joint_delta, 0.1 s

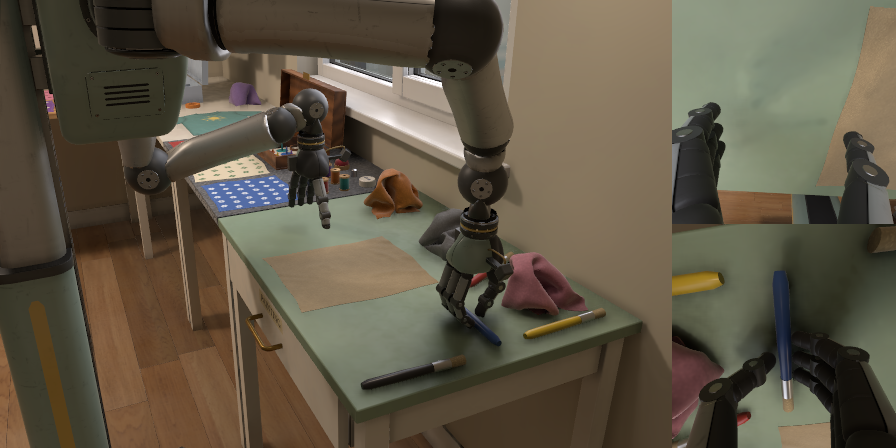R joints 89 36 -126 85 -53 1 -37, 546 -265 782, 1 1 -100, -100 5 -1, 17, tips 0 -18 145, 23 17 146, 0 17 146, -23 17 146. L joints 1 5 -12 113 13 -114 90, 443 197 818, 0 0 -100, 0 -100 0, 126, tips 0 76 145, 23 -74 147, 0 -74 147, -23 -74 147. Torso joints 771. Base. Camera -33 -996 1327, 38 84 -39, 91 -41 -1

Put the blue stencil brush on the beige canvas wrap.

R500500500500500500500493t500504500i500496500m500496500r500496500 B500500500
